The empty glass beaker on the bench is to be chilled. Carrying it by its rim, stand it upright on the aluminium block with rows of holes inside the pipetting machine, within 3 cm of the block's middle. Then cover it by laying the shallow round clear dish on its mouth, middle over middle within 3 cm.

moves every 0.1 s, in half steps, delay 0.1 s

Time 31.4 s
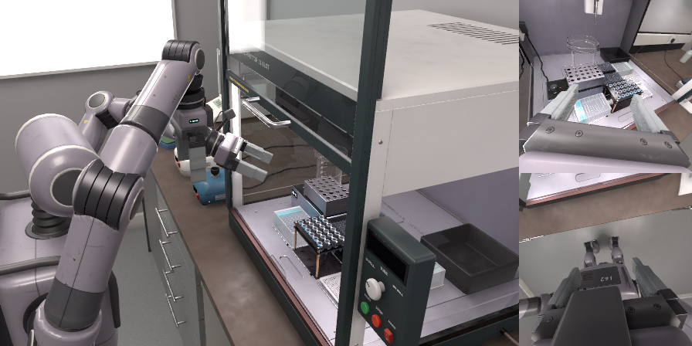C527 R469604463500600501538501407094e449584403 L509634526591539485484500401094e397610569

done
